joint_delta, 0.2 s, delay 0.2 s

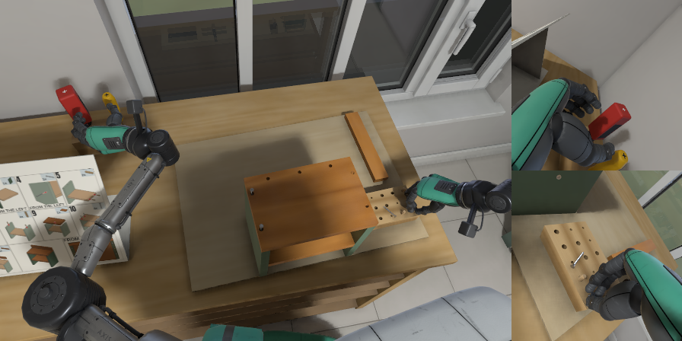R joints 67 69 -71 109 89 -51 -18, 479 -206 61, -1 0 -100, 60 80 0, 1, tips 15 39 125, 24 54 125, 6 55 125, -9 40 65, -21 39 58. L joints 59 69 -57 93 -1 -91 172, 569 593 233, 81 53 -24, 55 -83 0, 54, tips 15 -12 124, 21 -81 126, 4 -82 126, -13 -82 122, -28 -84 110. Torso joints 278. Base. Camera 78 174 880, 50 4 -87, 9 -100 1

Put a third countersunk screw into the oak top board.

R510503509505507484505499t501502499i500499500m500500500r500500500l500500500 L500500500500500500500499t500500500i500500500m500500500r500500500 B500500500
